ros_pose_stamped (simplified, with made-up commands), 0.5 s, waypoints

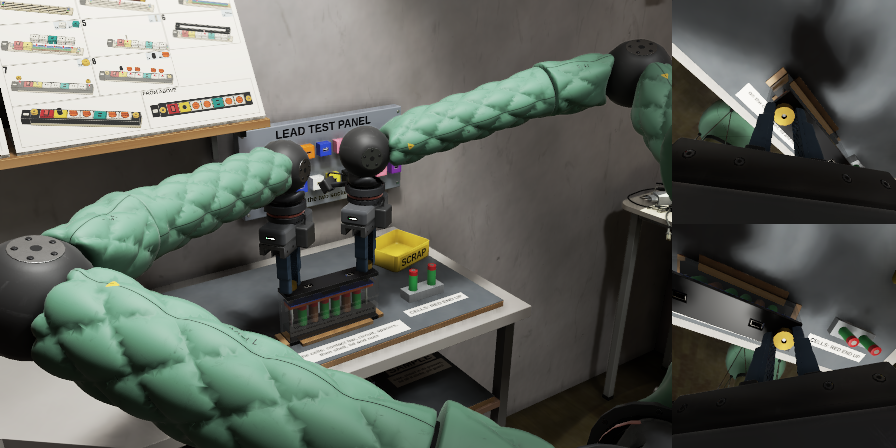R 733 -97 128, 1 0 -100, 43 -90 0, 22. L 761 54 128, 0 0 -100, 46 -89 0, 22. Camera -70 626 656, 72 -58 -39, -64 -77 -3
right_pose: {position: {x: 0.7332, y: -0.0965, z: 0.1283}, orientation: {x: 0.976, y: 0.218, z: 0.003, w: 0.000}}
right_gripper: {position: 0.0221}
left_pose: {position: {x: 0.7612, y: 0.0540, z: 0.1284}, orientation: {x: 0.972, y: 0.235, z: 0.000, w: 0.000}}
left_gripper: {position: 0.0219}

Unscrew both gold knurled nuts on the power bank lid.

right_pose: {position: {x: 0.7331, y: -0.0964, z: 0.1284}, orientation: {x: 0.729, y: 0.685, z: 0.001, w: 0.000}}
right_gripper: {position: 0.0191}
left_pose: {position: {x: 0.7622, y: 0.0544, z: 0.1278}, orientation: {x: 0.715, y: 0.699, z: 0.000, w: 0.000}}
left_gripper: {position: 0.0183}
